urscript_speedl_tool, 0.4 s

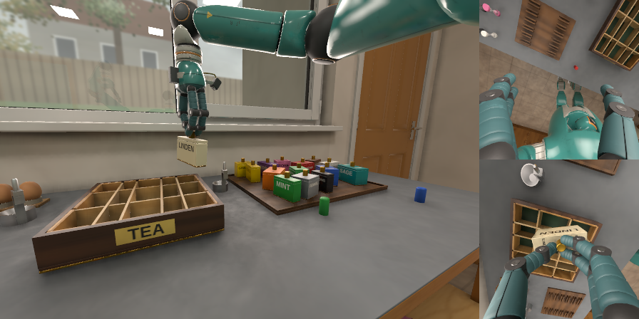R -117 -1 437, -2 100 2, 67 3 -74, 3, tips 0 -11 145, 12 10 146, -12 9 146. L -378 -212 71, 0 100 0, 69 0 72, 126, tips 0 75 145, 12 -74 147, -12 -74 147. Base. Head -46 9. Camera 204, 0 16 99, 100 0 0

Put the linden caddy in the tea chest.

speedl(in_tool([-0.220, -0.101, 0.003, 0.02, 0.01, 0.59]), a=5) # right
rq_move(255) # right
set_thumb([0.000, 0.000, 0.000]) # right
set_index([0.000, 0.000, 0.000]) # right
set_middle([0.000, 0.000, 0.000]) # right
speedl(in_tool([0.000, 0.000, 0.000, 0.00, 0.00, 0.00]), a=5) # left
rq_move(0) # left
set_thumb([0.000, 0.000, 0.000]) # left
set_index([0.000, 0.000, 0.000]) # left
set_middle([0.000, 0.000, 0.000]) # left
set_base([0.000, 0.000, 0.000])
set_head([0.00, 0.00])
